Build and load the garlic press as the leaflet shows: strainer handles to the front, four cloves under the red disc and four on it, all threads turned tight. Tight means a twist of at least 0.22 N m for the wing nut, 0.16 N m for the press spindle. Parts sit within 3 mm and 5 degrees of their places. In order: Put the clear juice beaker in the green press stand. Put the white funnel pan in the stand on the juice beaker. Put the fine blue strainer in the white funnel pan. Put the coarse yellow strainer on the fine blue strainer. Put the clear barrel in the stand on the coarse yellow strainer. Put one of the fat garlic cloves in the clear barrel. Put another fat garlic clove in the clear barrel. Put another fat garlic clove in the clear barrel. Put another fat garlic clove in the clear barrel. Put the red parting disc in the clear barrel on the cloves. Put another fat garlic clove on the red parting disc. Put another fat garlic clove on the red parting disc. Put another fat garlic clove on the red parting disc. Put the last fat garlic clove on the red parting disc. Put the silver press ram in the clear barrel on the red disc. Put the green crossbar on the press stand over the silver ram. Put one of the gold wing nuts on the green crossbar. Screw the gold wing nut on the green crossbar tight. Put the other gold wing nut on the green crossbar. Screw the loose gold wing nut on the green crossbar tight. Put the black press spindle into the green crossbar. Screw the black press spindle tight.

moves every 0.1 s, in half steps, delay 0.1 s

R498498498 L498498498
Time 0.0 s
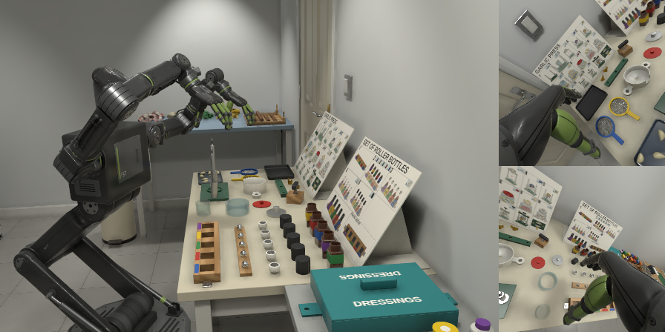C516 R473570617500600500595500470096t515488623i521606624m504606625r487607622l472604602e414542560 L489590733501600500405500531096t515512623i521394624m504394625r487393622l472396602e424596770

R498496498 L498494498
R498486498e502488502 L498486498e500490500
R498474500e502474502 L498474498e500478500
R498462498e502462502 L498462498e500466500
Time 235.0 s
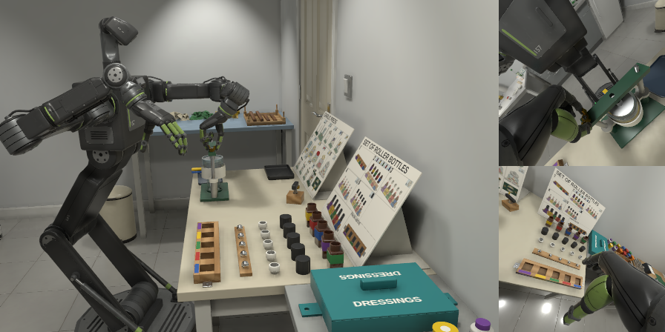C516 R445572546500600501598500482096t515488623i521606624m504606625r487607622l472604602e355557535 L468596652499600500599501483009t517471624i515436626m506457574r490460566l478461560e474553716

L497496504500514498500i501504499e498482490
L497498504500514500500t494495499
L497498504500514500500
L497498504500516500500e498488488
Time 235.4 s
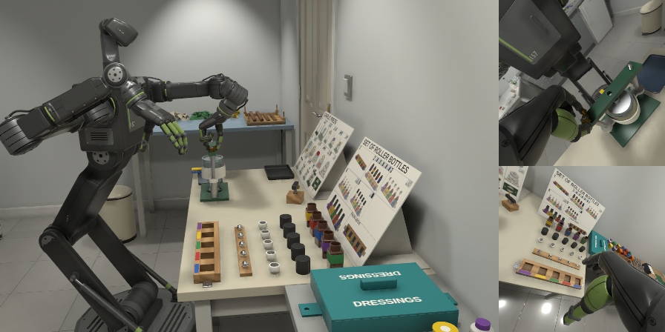C516 R445572546500600501598500482096t515488623i521606624m504606625r487607622l472604602e355557535 L468596652500600500596500473009t517470625i515436626m506457574r490460566l478461560e474550714

L497498504500516500500t493494498i501505498
L497498504500516500500e498488484
L497498504500516500500t492494498
L497496506500514500500
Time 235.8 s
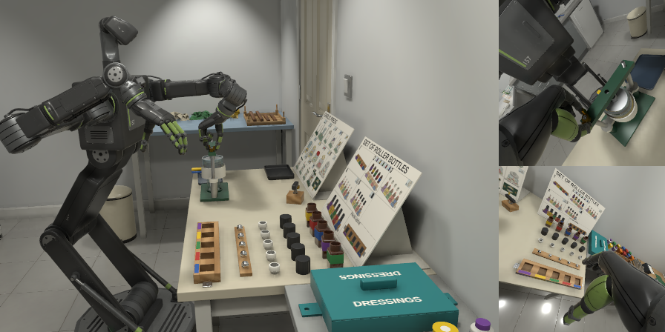C516 R445572546500600500598500482096t515488623i521606624m504606625r487607622l472604602e355556535 L468596652500600500593500463009t517470625i515436625m506457574r490460566l478461560e474548712

L497498506500514500500i501506499e498492488
L498498502500498500500t491494498
Lt491493497
L497498504
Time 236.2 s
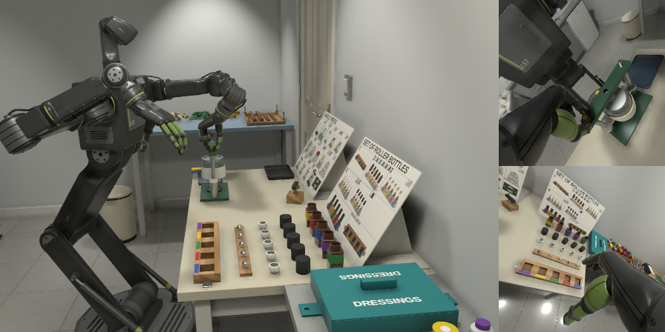C516 R445572546500600500598500482096t515488623i521606624m504606625r487607622l472604602e355556535 L468596652500600500592501461009t516470625i515436625m506457574r490460566l478461560e473547711

Li501507498
Lt491493497
L498498502500488500500t491496498i501504499
L498498502500456500500t491497498
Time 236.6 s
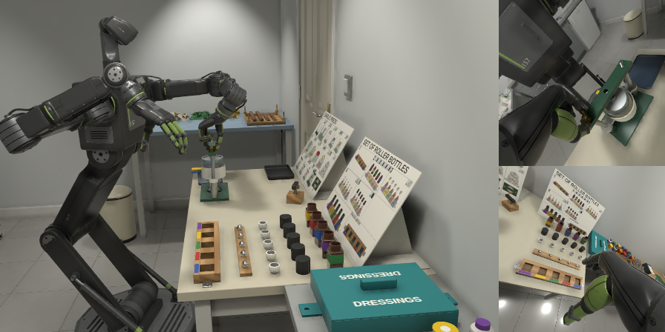C516 R445572546500600500598500482096t515488623i521606624m504606625r487607622l472604602e355556535 L468596652499600500593501463009t516470624i515436625m506457574r490460566l478461560e473547711

L498488502500442500500i501503499
L498468502500464500500t493498498
L498460500t496498499i500502499
L498474500t499499499i500501499
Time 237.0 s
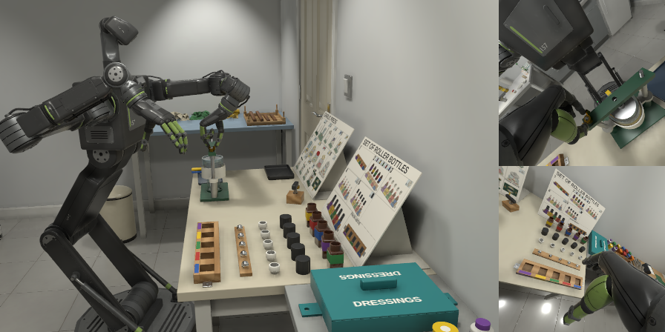C516 R445572546500600500598500482096t515488623i521606624m504606625r487607622l472604602e355556535 L468592652500600500600500492007t508469623i516438625m506457574r490460566l478461560e474547718

Lt505502502i499497501
Lt507504502i499496501
hold
hold
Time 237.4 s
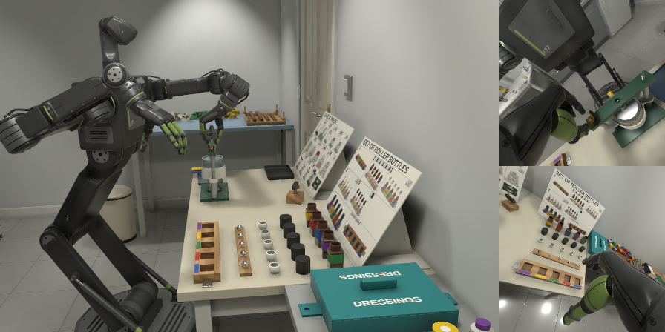C516 R445572546500600501598500482096t515488623i521606624m504606625r487607622l472604602e355556535 L468590652500600500600500491010t513471624i515436625m506457574r490460566l478461560e474546718

Lt501501500i500499500
Lt501503500i500495501m500500502
Lt500514502i500483502m499499516
L498498502t500528502i502472502m498481539
Lt501531499i505470499m497450546
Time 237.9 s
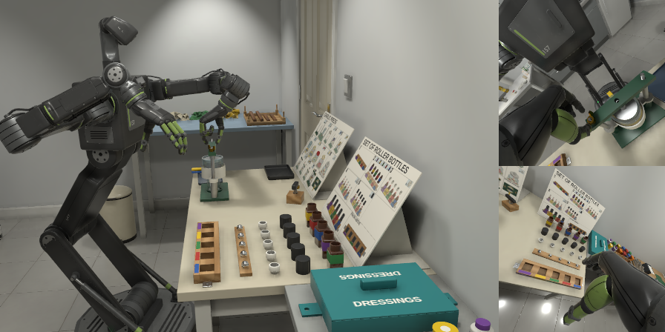C516 R445572546500600500598500482096t515488623i521606624m504606625r487607622l472604602e355556535 L468591652500600500600500491018t515476625i515429626m506457579r490460566l478461560e474546718

Lt501527497i508476497m500441533
Lm502460512
Lm502480500
hold
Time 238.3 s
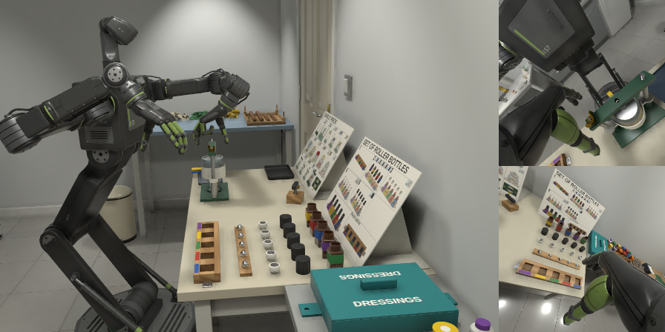C516 R445572546500600500598500482096t515488623i521606624m504606625r487607622l472604602e355556535 L468591652500600500600500491096t515511624i522396625m505401626r490460566l478461560e474546718

hold
hold
L503468505498494500500
L511444508498484500500t500490501i500507501m500507500
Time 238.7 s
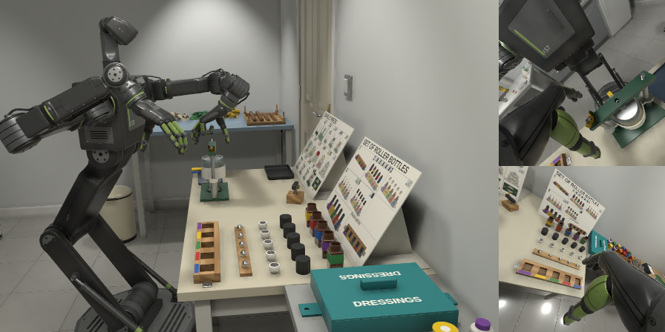C516 R445572546500600500598500482096t515488623i521606624m504606625r487607622l472604602e355556535 L468590652500600500600500491096t515512623i523395624m506394625r490460566l478461560e474546718

L536454518500460500500t500482502i500515501m500513501e497474532
L561484527502434500500i500514500m500513500e495488558
L574512534500420500500t500486500i500511500m500513500e495504570
L574530534500418500500t500489500i500512500m500512500e493514570
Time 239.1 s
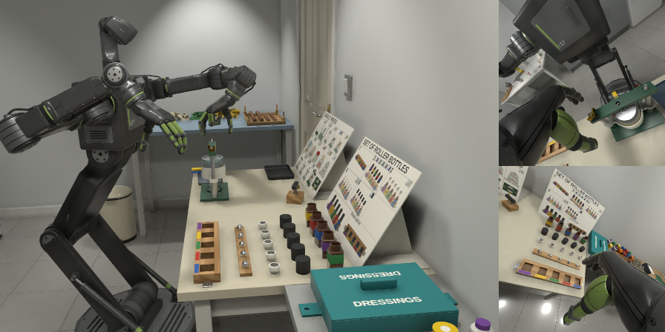C516 R445572546500600501598500482096t515488623i521606624m504606625r487607622l472604602e355556535 L475582655500600500598500520075t515497625i523408625m506406625r490460566l478461560e473541725

L572534533500418500500t500489500i500513500m500512500e489516569
L572534531500418500500t500489500i500512500m500512500e486512565
L572534531500418498500t500490500i500512500m500512500
L572536533500418498500t500491500i500511500m500512500
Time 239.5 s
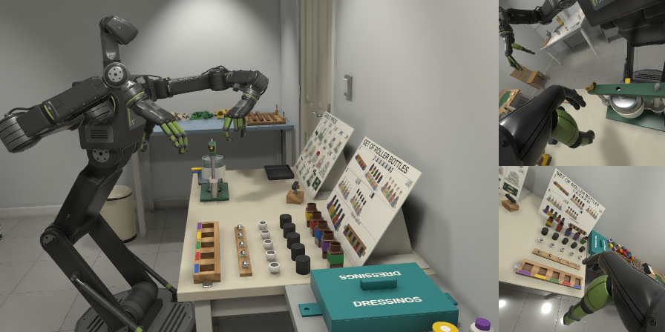C516 R445572546500600500598500482096t515488623i521606624m504606625r487607622l472604602e355556535 L491590661499600500568501574047t515484625i523423625m506421625r490460566l478461560e471544740

L572536533500418498500t500492500i500505500m500507500
L572536533500418498500t500497500i500504500m500505500e483500542
L570534533500418498500i501500500m501500500e485492534
L572534531500418498500t500497499i500504499m500503499l501500499e489484521
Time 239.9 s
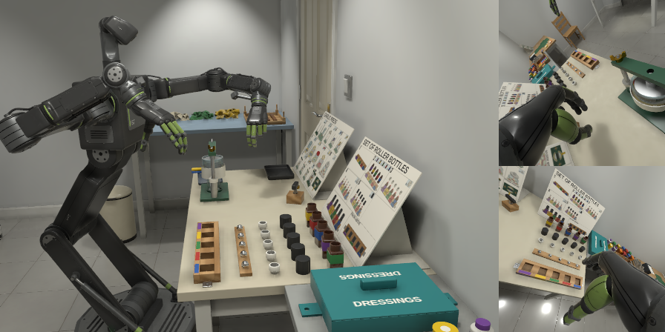C516 R445572546500600500598500482096t515488623i521606624m504606625r487607622l472604602e355556535 L507598667500600500512500599027t515474625i523432625m506432625r490460566l478461560e467546751

L570534531500420500500t500499500i500501500m501500500l501500500
L570532531500418498500t500495499i500503500m500503500r500500499l500500499
L570532531500418498500t500490498i500504499m500504499r500500497l500500498
L570534529500420498500t499500500i500499500m500501500r500500501l500500501e512470463
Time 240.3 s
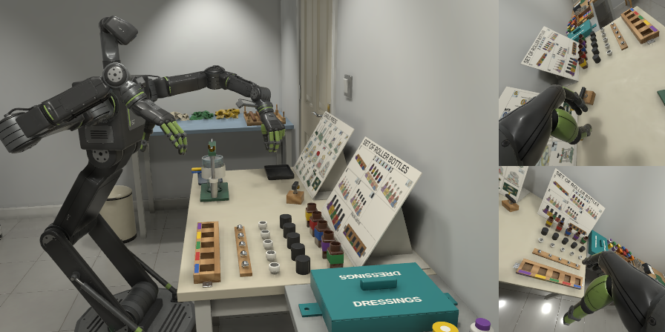C516 R445572546500600500598500482096t515488623i521606624m504606625r487607622l472604602e355556535 L524606674499600500451500587024t515473624i524435625m507433625r490460566l479461559e466543753

L570534529500420498500r500500501l500500501e515478454
L570534529500418498500i500497501m500498501e520502448
L570538529502418498500e521518441
L567542526502424498500e524542437
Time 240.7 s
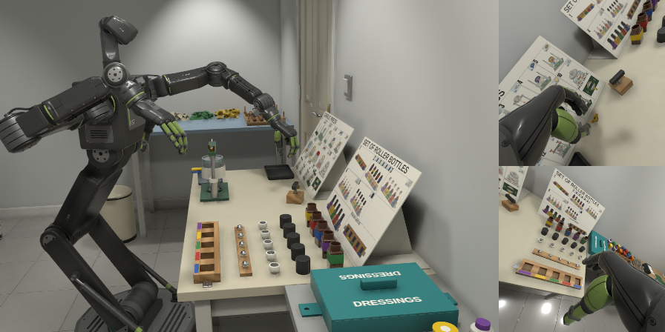C516 R445572546500600500598500482096t515488623i521606624m504606625r487607622l472604602e355556535 L539613680499600499410500543023t514472624i524434625m507434625r490460566l478461560e469540745

L546546519502448498500t501500500e517550452
L521548511502472498500e511540465
L505530505
hold
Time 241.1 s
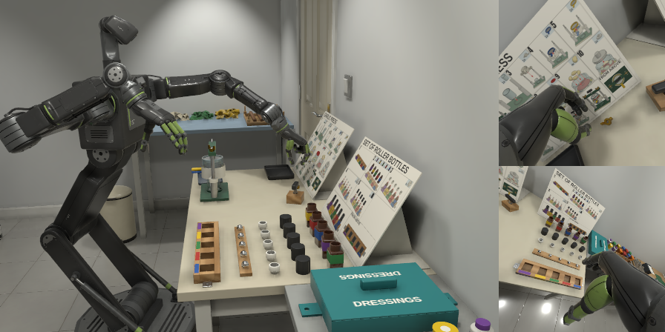C516 R445572546500600500598500482096t515488623i521606624m504606625r487607622l472604602e355556535 L550623684500600500400500504023t515472624i524434626m506434625r490460566l478461560e472548735

hold
hold
hold
hold
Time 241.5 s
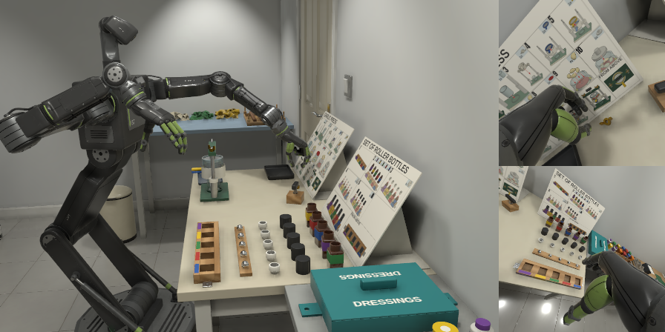C516 R445572546500600500598500482096t515488623i521606624m504606625r487607622l472604602e355556535 L550625684500600500400500503023t515472624i524434626m506434625r490460566l478461560e473549734

L498520490
L493540477
L492550474
L495548481
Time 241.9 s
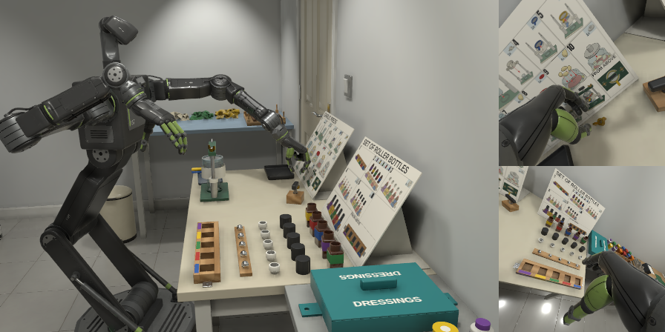C516 R445572546500600500598500482096t515488623i521606624m504606625r487607622l472604602e355556535 L550631680500600500400500503023t515472624i524434626m506434625r490460566l478461560e473552732

L495546491
L496542499
L498536502e501520480
L500530502t500496500i500505500m500505500e501520482
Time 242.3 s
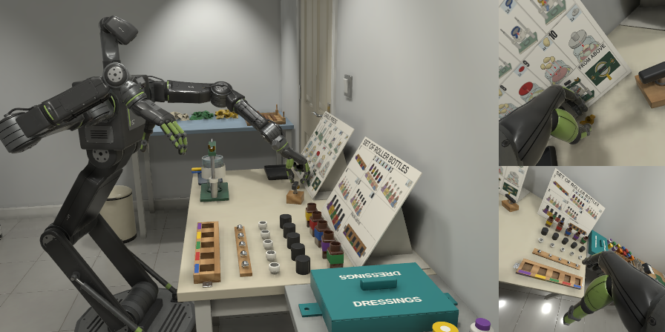C516 R445572546500600500598500482096t515488623i521606624m504606625r487607622l472604602e355556535 L549641678500600500400500503023t515472624i524434626m506434625r490460566l478461560e473559728

L498518502
L497508504t500496500i500506500m500504500
Lt500496500i500506500m500505500
Lt500499500i500506500m500505500
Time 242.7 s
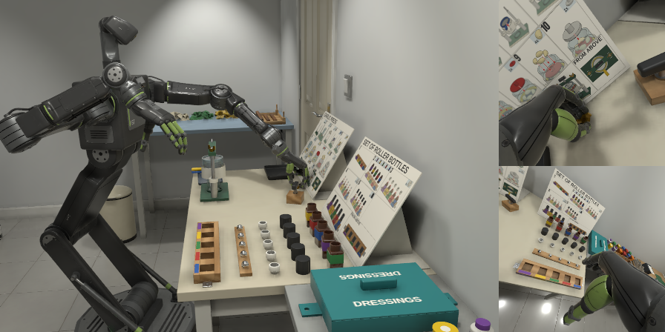C516 R445572546500600500598500482096t515488623i521606624m504606625r487607622l472604602e355556535 L549644678501600500400501503014t515468624i524440626m506440625r490460566l478461560e473561726

Lt500501500i500506500m500499500
Lt500497499i500502499m500502499
Lt500490497i499503498m500504498r500500498l501500498
Lt501487497r500500497
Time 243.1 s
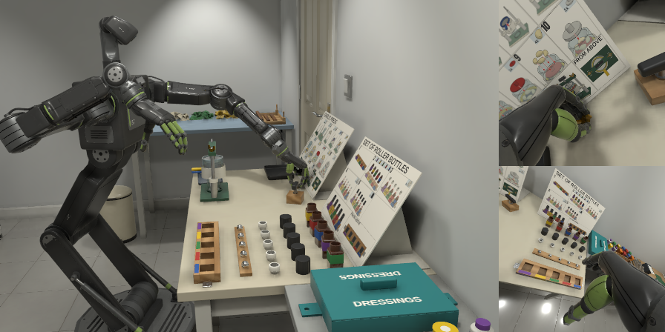C516 R445572546500600500598500482096t515488623i521606624m504606625r487607622l472604602e355556535 L549645678500600500400500503012t515469624i524444626m506441625r490460566l478461560e473561726

Lt501489497i499503499l501500497
Lm499505498r500500497
L498492502r500500497l501500498
L500468502r500500497l500500498
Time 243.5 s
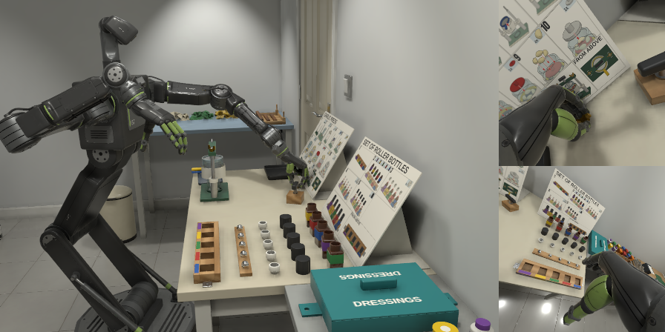C516 R445572546500600500598500482096t515488623i521606624m504606625r487607622l472604602e355556535 L549644678500600500400500503009t516466624i524443625m506441625r490460562l479461556e473561726

L500440500
L500412502t500492498r500500497l500500498
L498398502e499438518
L498410500t500491497i499504498m500506497r500499498l500499498e498444510
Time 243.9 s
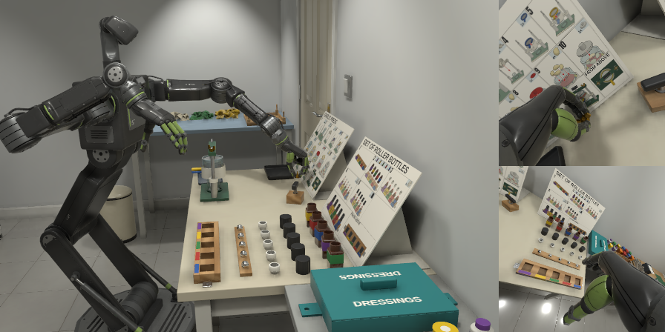C516 R445572546500600500598500482096t515488623i521606624m504606625r487607622l472604602e355556535 L549630678501600500400501503009t516466624i524444625m506441625r491460559l479461554e473555729

L498436502t500490497i499505498m500507497l500499498
L498468502t500491497i499504498m500506497r499499499
L500486502i499503499r499499499l500499499
Lt499492498l500499499
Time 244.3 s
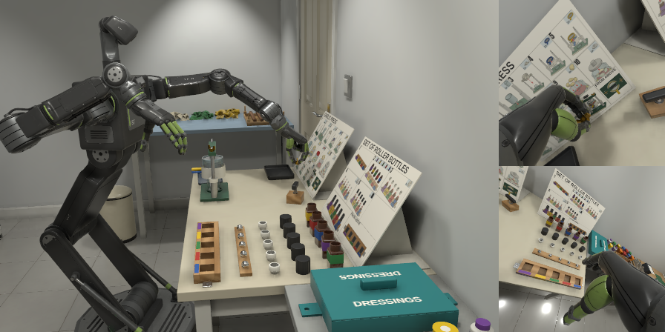C516 R445572546500600500598500482096t515488623i521606624m504606625r487607622l472604602e355556535 L549619678501600500400501503009t516466624i523444625m506441625r490459557l479460552e473546732

Lr500499499
hold
B501496500
Lt500491497i500502499r500498499 B502490500
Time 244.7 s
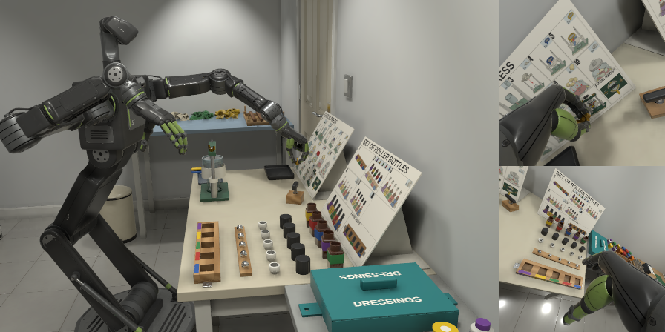C516 R445572546500600500598500482096t515488623i521606624m504606625r487607622l472604602e355556535 L549619678500600500400500503009t515467624i523444625m506441625r490458556l478459551e473546732

B503482500
B504475500
B505468500
B505463500
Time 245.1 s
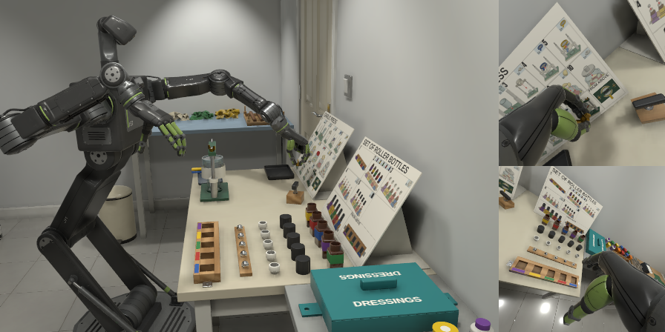C516 R445572538500600500598500482096t515488623i521606624m504606625r487607622l472604602e355556528 L549619670500600500400500503009t515466624i524444625m506441625r490457556l478459551e473546724

B506457500
B508452500
B509448500
B509445500
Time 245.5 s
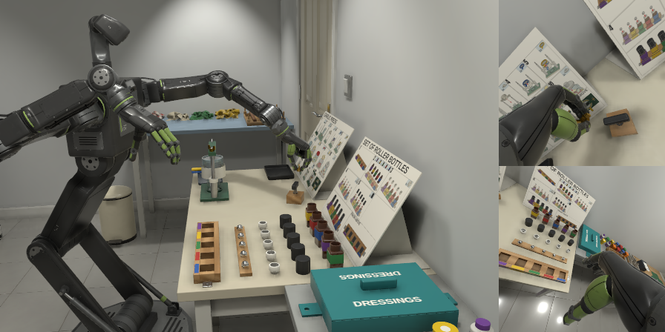C516 R444572518500600500598500482096t515488623i521606624m504606625r487607622l472604602e354556509 L548619650501600500400501503009t515466624i524444625m506441625r490457556l478459551e472546706

B509442500
B509440499
B509439499
B510439500
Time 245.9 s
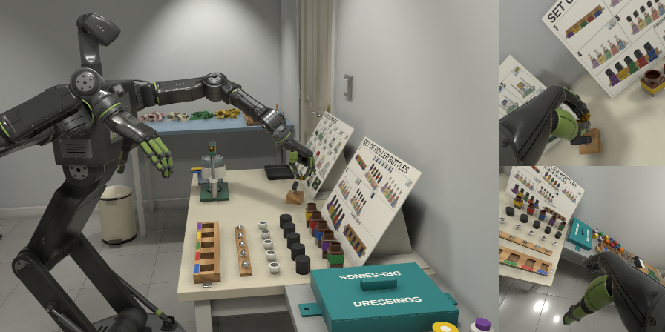C516 R443572492500600500598500482096t515488623i521606624m504606625r487607622l472604602e353556484 L548619624500600500400500503009t515466624i524444625m506441625r490457556l478459551e472546681

B510441500
B509443500
B509445500
B508449500
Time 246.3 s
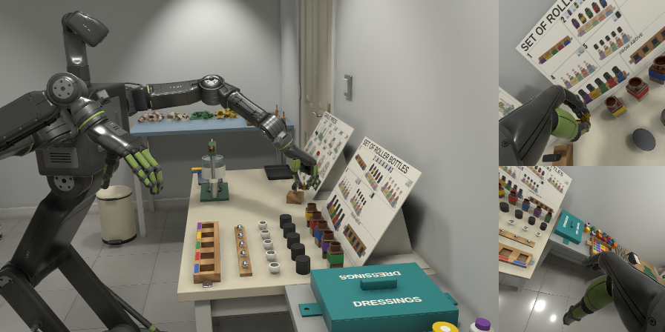C516 R443572466500600501598500482096t515488623i521606624m504606625r487607622l472604602e353556458 L548619598500600501400500503009t515466624i524444625m506441625r490457556l478459551e471546654

B507454500
B506459500
B506464500
B505470500
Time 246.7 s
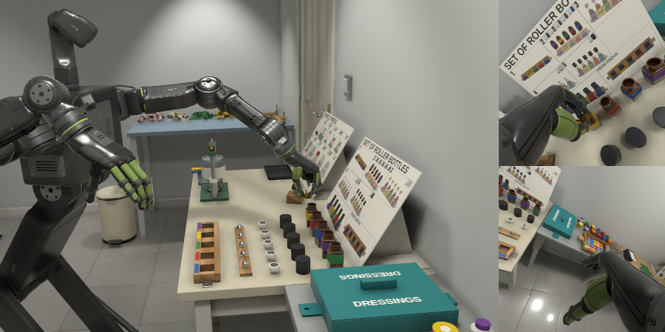C516 R442572446500600501598500482096t515488623i521606624m504606625r487607622l472604602e352556437 L547619578501600501400501503009t515466624i524444625m506441625r490457556l478459551e471546634

B504477500
B502485500
B501492500
hold
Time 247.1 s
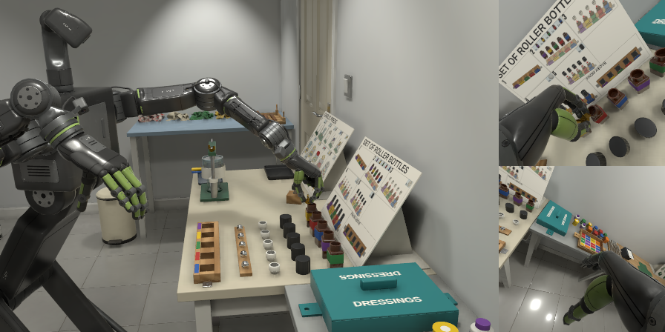C516 R442573436500600501598500482096t515488623i521606624m504606625r487607622l472604602e352556426 L547619569500600501400500503009t515466624i524444625m506441625r490457556l478459551e470546623

hold
hold
hold
hold
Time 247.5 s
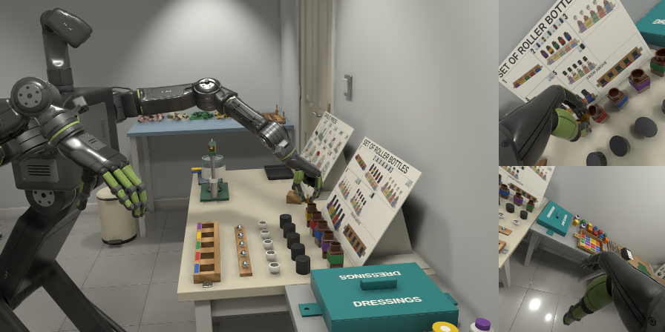C516 R442572437500600500598500482096t515488623i521606624m504606625r487607622l472604602e352556426 L547619570501600500400500503009t515466624i524444625m506441625r490457556l478459551e470546623

hold
hold
hold
L482492526500496500500
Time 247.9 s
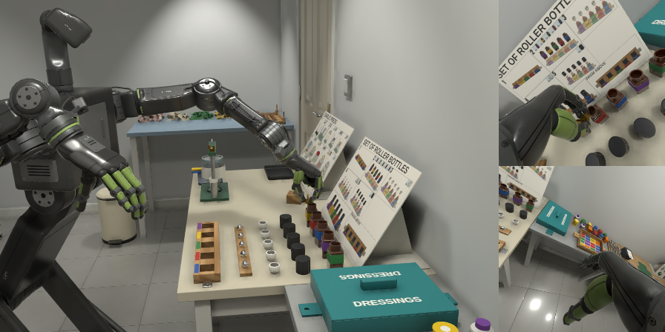C516 R442572437500600501598500482096t515488623i521606624m504606625r487607622l472604602e352556426 L547619569501600500400500503009t515466624i524444625m506441625r490457556l478459551e470546622

L464484551500490500500
L447476579500484500500t499491498m500507497
L435470595500480502500t499489497m500508497
L427470604500478502500t499488496i499504499m500509496
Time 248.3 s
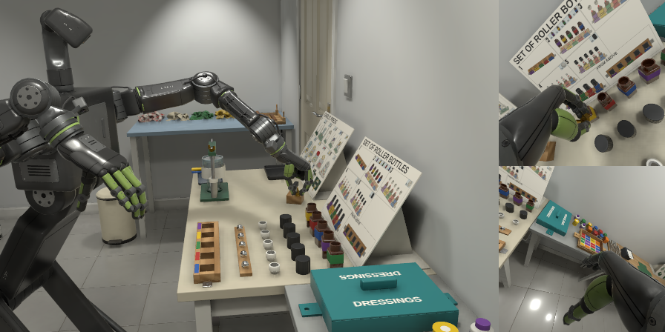C516 R442572437500600501598500482096t515488623i521606624m504606625r487607622l472604602e352556426 L539615581501600501400501494009t515466624i524444625m506441625r490457556l478459551e467541633

R498498502 L425470606500478502500t500487496e448490601
L427468606500478502500e438494600
L429468606500478502500e431492593
L427470606500478502500e426500586
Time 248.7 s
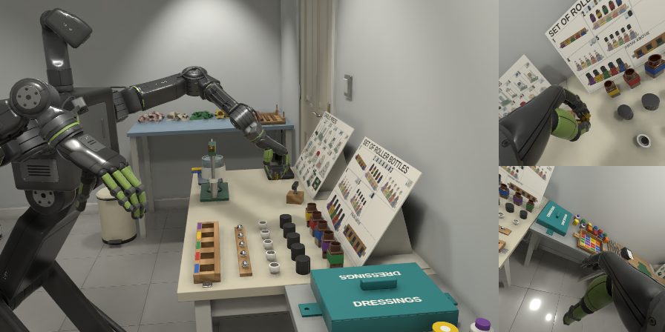C516 R442572437500600501598500482096t515488623i521606624m504606625r487607622l472604602e352556426 L523609604501600500402501478009t515466624i524444625m507441625r490457556l478459551e456538656

L427468606500478502500e418518585
L427468606501478504500e411530581
L429468606502478502500
L429470606500478502500
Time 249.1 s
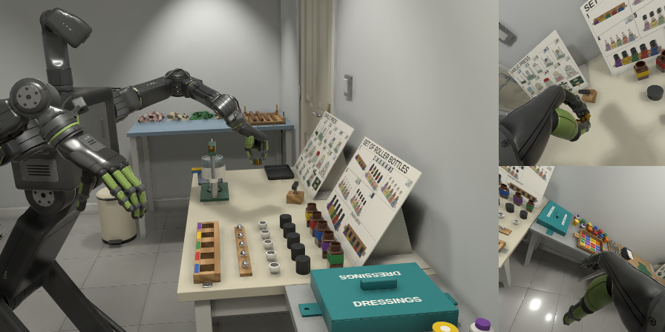C516 R442572437500600500598500482096t515488623i521606624m504606625r487607622l472604602e352556426 L508602627501600500408501462009t515466624i524444625m507441625r490457556l478459551e437541674

L427468606500478502500
L427468606502478502500
L429468606502478502500
L429470606502478502500
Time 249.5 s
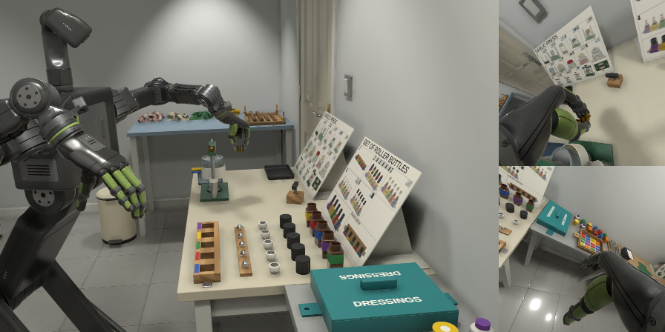C516 R442572437500600500598500482096t515488623i521606624m504606625r487607622l472604602e352556426 L492596650501600500415501447009t515466624i524444625m507441625r490457556l478459551e414550686

L429468606502478502500e410564508
L429468606500478502500
L431470605500478502500
L431472605502478502500
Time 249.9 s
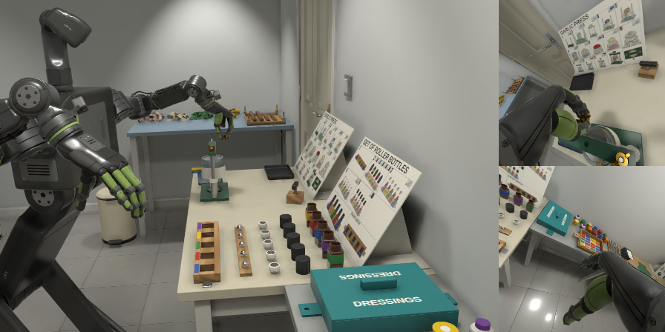C516 R442572437500600500598500482096t515488623i521606624m504606625r487607622l472604602e352556426 L477589673501600500425500433009t515466624i524444625m507441625r490457556l478459551e394564689

L437480596502480502500e449538488
L455506566502488502500
L479528533502494502500
L494524511t500490497i500502500
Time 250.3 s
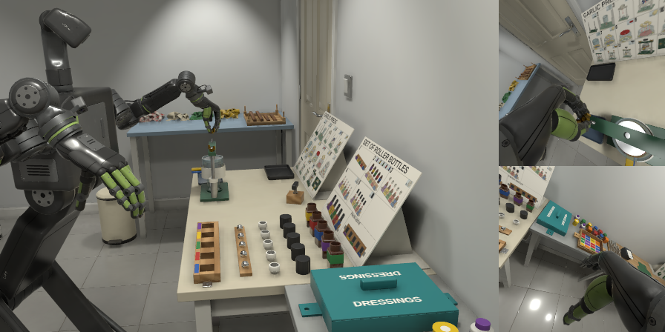C516 R442572437500600500598500482096t515488623i521606624m504606625r487607622l472604602e352556426 L465588690500600500434500425009t515466624i524444625m507441625r490457556l478459551e382572686

L500508502t500492497i500501500m499508496
hold
hold
hold
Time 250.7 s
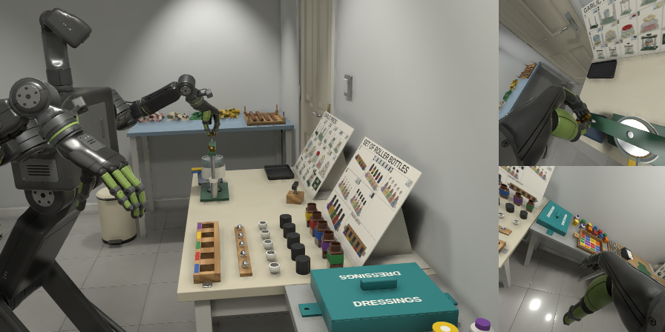C516 R442572437500600500598500482096t515488623i521606624m504606625r487607622l472604602e352556426 L465590690500600500434500425009t515467624i524444625m506441625r490457556l478459551e380573686

hold
L504500499
L505500497
hold
hold
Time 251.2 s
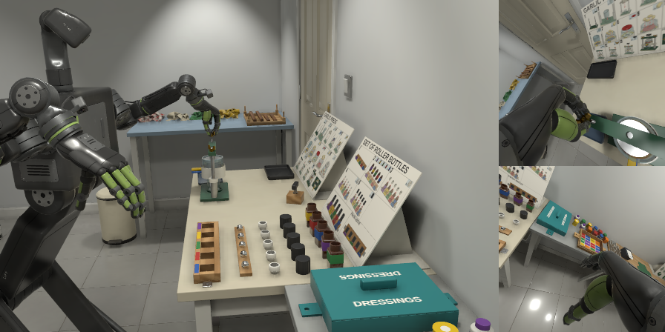C516 R442572437500600500598500482096t515488623i521606624m504606625r487607622l472604602e352556426 L465590690500600500434500425009t516467624i524444625m506441625r490457556l478459551e380573686

hold
L502500498
L503504496
L503506496
L503508496
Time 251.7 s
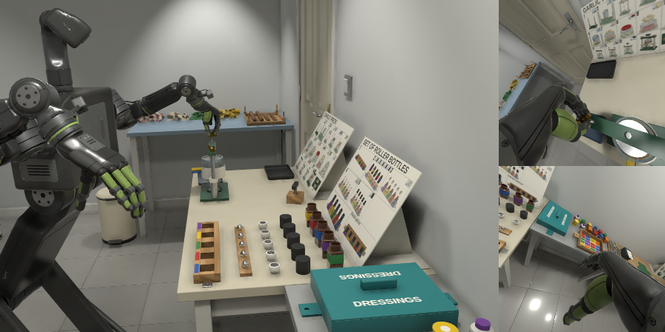C516 R442572437500600500598500482096t515488623i521606624m504606625r487607622l472604602e352556426 L466591690499600500434500425009t516467624i524444625m506441625r490457556l478459551e380573686

L503508496
L501508496
L500508498
L500512500t499490497i499502499
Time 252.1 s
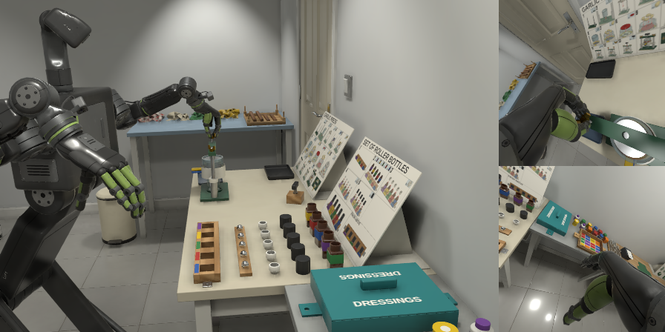C516 R442572437500600500598500482096t515488623i521606624m504606625r487607622l472604602e352556426 L466593689500600501434500425009t516466623i524444625m506441625r490457556l478459551e380573686

L500498500t499489497i499503499m500509496
hold
L502498500
hold
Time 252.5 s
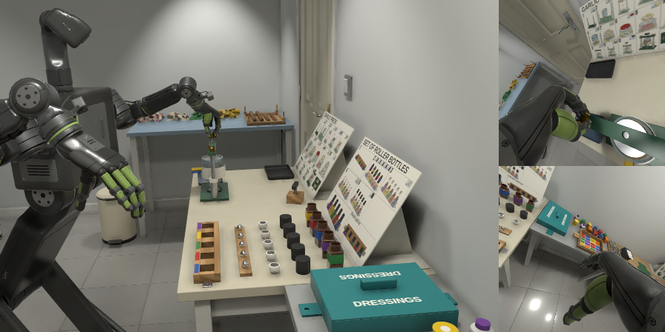C516 R442572437500600500598500482096t515488623i521606624m504606625r487607622l472604602e352556426 L466593689499600500434500425008t516466624i524445625m506441625r490457556l478459551e380572686

hold
hold
Lt499490497i500501499m500508496
L504500499t499492498m500507497
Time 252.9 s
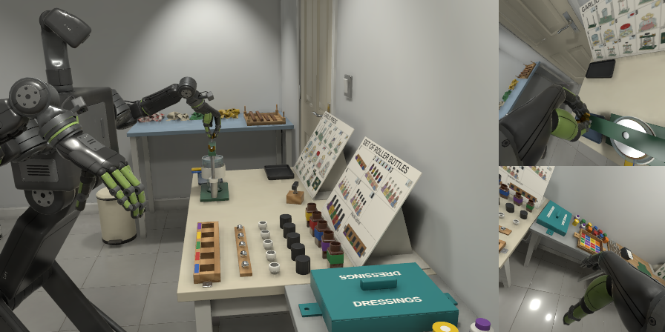C516 R442572437500600500598500482096t515488623i521606624m504606625r487607622l472604602e352556426 L466593689499600500434500425008t515466624i524445625m506441625r490457556l478459551e380572686

L507502497
L506502501
L503502505t500490497i499500500
L499500506t500488496i499501500m499508497
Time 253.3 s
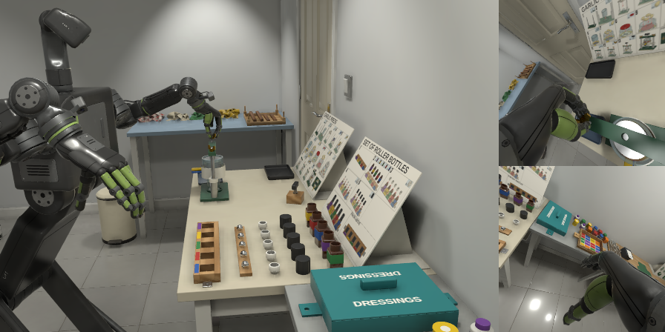C516 R442572437500600500598500482096t515488623i521606624m504606625r487607622l472604602e352556426 L467593689499600500434500425009t515467624i524445624m507441624r490457556l478459551e380572686

L497500506t500487496i499502500
L495502503t500487496m499509496
L494502501t499492498i500502500m500507497
L494502499t499491497i500502499m500508496
